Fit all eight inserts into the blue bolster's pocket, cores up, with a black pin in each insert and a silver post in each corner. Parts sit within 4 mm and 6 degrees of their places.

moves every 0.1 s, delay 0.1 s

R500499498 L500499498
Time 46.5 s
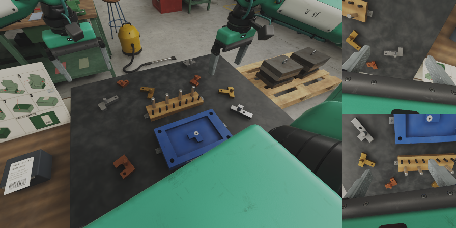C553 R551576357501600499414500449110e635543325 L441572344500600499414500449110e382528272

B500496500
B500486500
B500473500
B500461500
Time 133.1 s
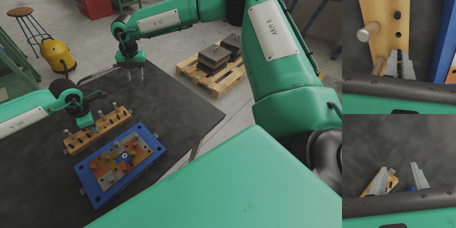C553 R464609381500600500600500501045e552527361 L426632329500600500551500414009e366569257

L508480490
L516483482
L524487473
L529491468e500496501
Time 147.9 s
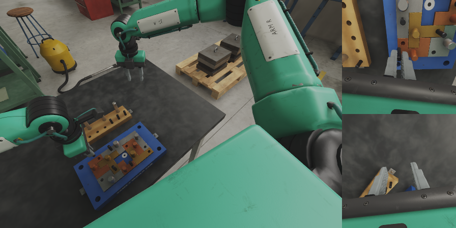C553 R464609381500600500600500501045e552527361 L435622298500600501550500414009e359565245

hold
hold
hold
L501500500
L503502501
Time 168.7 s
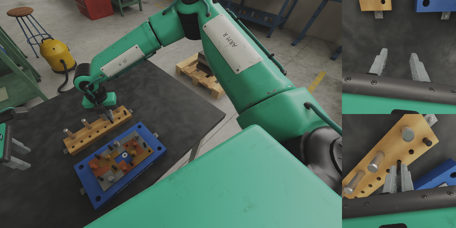C553 R439628341500600500598500518009e522534357 L396608288500600500551500414045e349556208

R515485481
R521488473e509484499
R526490466
R528493463
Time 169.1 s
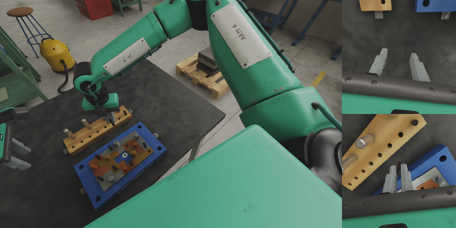C553 R446622331500600500598500518009e526527356 L396608288500600500551500414045e349557208

R528496463
R525498467
R521501472
R518503477
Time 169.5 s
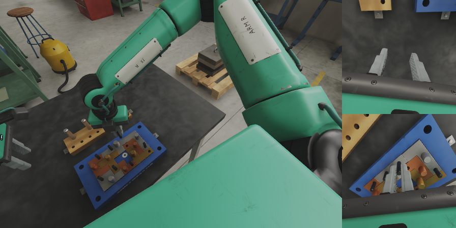C553 R457621316500600500598500518009e529522356 L396608289500600500551500414045e349557208

R512506485
R508508491
R504505495e497501499
hold
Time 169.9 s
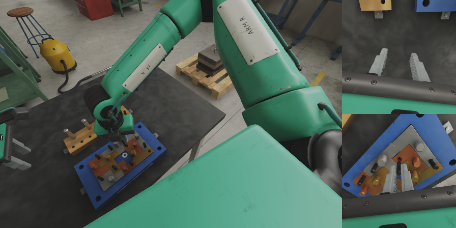C553 R461624310500600500598500518009e528522355 L396608289500600500551500414045e349557208

hold
hold
R502500501
R501501502
R501503503
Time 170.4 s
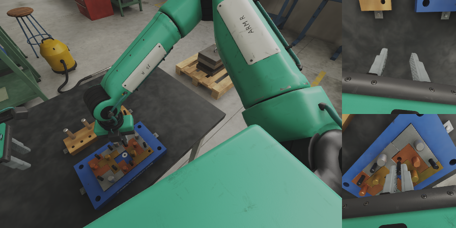C553 R461623310500600500598500518009e528521355 L396608289500600500551500414045e349556208

R501504503
R502504502
R502503500
R501504499
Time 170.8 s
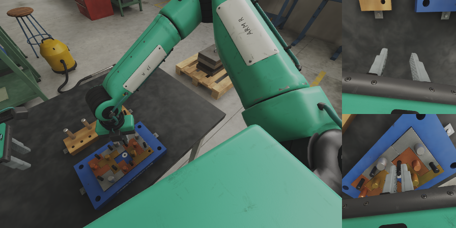C553 R461625312500600500598500518009e528522355 L396608289500600500551500414045e349556208

R501504499
R501504500
R501504500
R502504500
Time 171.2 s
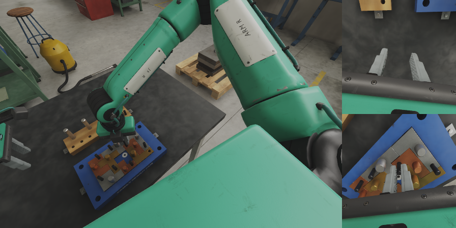C553 R461627312500600500598500518009e527524356 L396608289500600500551500414045e349556208

R502502499
R501501499
hold
hold
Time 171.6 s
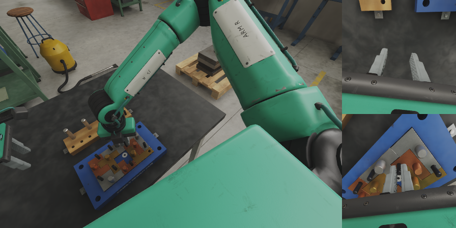C553 R461629311500600500598500518009e527524356 L396608289500600500551500414045e349556208

R501500500500500501510
R501500500500500501508
R502500500500500500500
hold
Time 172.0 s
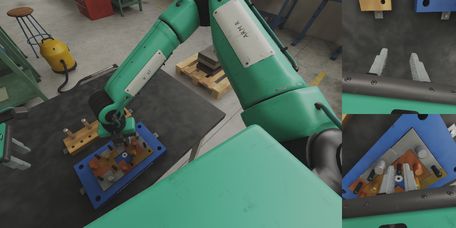C553 R461629312500600500598500518017e527525356 L396608289500600500551500414045e349556208

R501495499
R501487499
R501482502
R500483508
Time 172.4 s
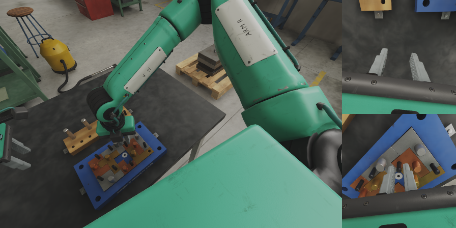C553 R461625312500600500598500518017e528523356 L396608289500600500551500414045e349556208

R497487517500500500507
R494493529
R492497539e511505505
R491500545e509507505
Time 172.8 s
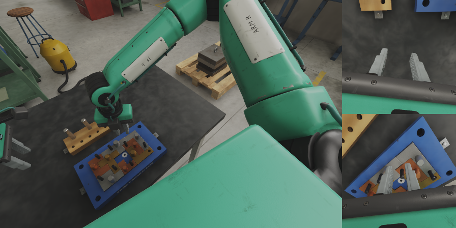C553 R459621322500600500598500518024e533522357 L396608289500600500551500414045e349556208

R490502546
R490504546
R491506542
R493507535
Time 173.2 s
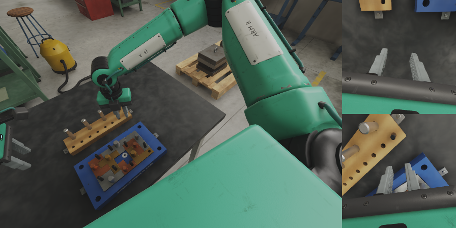C553 R454623342500600499598500518024e536526359 L396608289500600500551500414045e349557208

R495508527
R497509517
R498509509
R500505504
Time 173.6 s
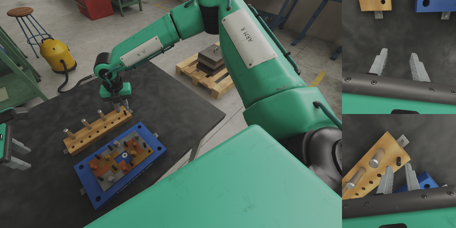C553 R452627352500600499598500518024e536532360 L396608288500600500551500414045e349556208

hold
hold
hold
hold
R501503499 L503495507
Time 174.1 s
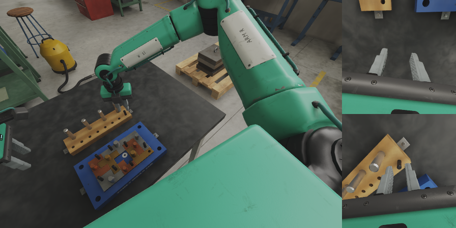C553 R451628353500600500598500518024e536533360 L396608288500600500551500414045e349556208

R501507499 L505492517500500500489
R501509499 L508497529
R501509500500500500496 L510504539
R501508500 L511510545
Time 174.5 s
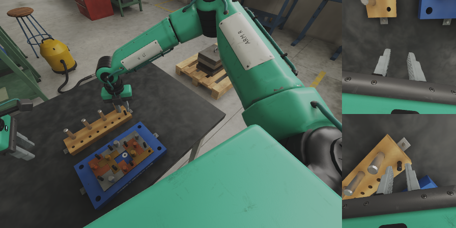C553 R451631353500600500598500518024e535534361 L397607296500600500551500414034e350556216

R502505500 L511513545e511504544
R502502499 L510515540
R501500499500500501480 L508515532
L506514520
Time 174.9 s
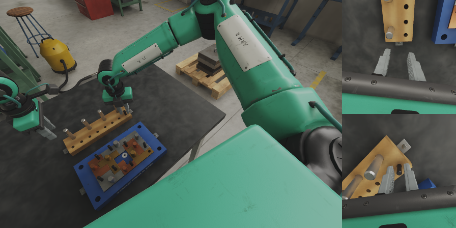C553 R451633353500600500598500518020e534535360 L402612315500600499551499414034e354558235

L503513512
L501508505
R501497499
R501487499e499491498
